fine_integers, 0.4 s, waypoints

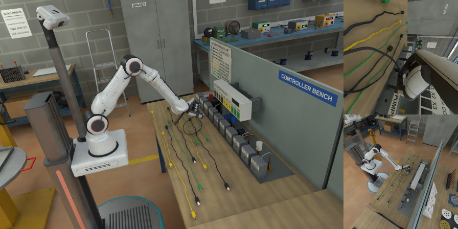R 741 267 79, 79 0 -61, 0 100 1, 2, tips 25 50 154, 26 83 156, 9 64 88, -14 62 79, -32 60 71. Base. Camera 278 -1170 912, 15 87 -47, 97 -22 -11
74129,26718,7934,89,22297,76,236,2489,4970,15409,2583,8258,15621,934,6415,8795,-1441,6194,7889,-3165,5992,7148,0,0,0

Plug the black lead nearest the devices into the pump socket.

74911,25311,6972,92,22301,78,0,2621,5745,15118,2741,7394,15158,931,6408,8799,-1456,6197,7911,-3081,5992,7200,4,18,0
